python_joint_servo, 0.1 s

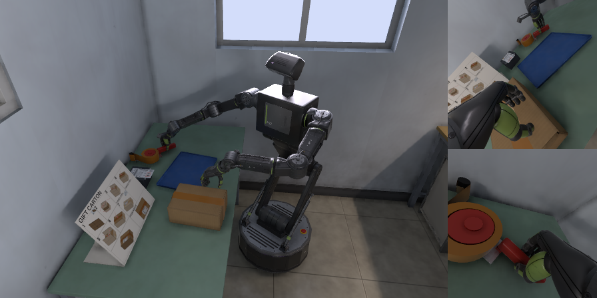R joints 2 60 0 75 23 -80 88, 354 -682 32, 1 0 -100, -8 -100 0, 15, tips 17 34 123, 18 64 125, 4 63 124, -12 61 121, -27 63 110. L joints 76 13 -84 77 85 -54 -16, 509 -90 154, 1 0 -100, -25 97 -1, 50, tips 15 -14 124, 21 -79 126, 4 -79 125, -12 -80 122, -27 -82 110. Torso joints 427. Base. Camera 1337 748 1177, -61 -56 -57, -67 74 -1
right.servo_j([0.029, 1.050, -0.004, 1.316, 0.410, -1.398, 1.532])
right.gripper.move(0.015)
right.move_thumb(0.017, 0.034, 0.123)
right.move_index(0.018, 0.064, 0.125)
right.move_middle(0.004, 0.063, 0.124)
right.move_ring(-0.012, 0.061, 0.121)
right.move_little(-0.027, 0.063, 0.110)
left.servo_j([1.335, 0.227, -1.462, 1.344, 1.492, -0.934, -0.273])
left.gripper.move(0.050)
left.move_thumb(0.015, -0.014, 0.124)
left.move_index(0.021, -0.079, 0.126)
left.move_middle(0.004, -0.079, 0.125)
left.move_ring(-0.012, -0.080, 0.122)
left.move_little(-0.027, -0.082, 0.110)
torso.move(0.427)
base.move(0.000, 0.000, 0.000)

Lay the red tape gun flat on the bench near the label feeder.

right.servo_j([-0.004, 1.087, 0.007, 1.266, 0.462, -1.236, 1.375])
right.gripper.move(0.000)
right.move_thumb(0.019, 0.072, 0.101)
right.move_index(0.020, 0.038, 0.113)
right.move_middle(0.005, 0.055, 0.120)
right.move_ring(-0.012, 0.056, 0.119)
left.servo_j([1.334, 0.227, -1.461, 1.342, 1.493, -0.935, -0.274])
left.gripper.move(0.051)
left.move_index(0.021, -0.079, 0.125)
left.move_middle(0.004, -0.079, 0.126)
left.move_little(-0.028, -0.082, 0.110)
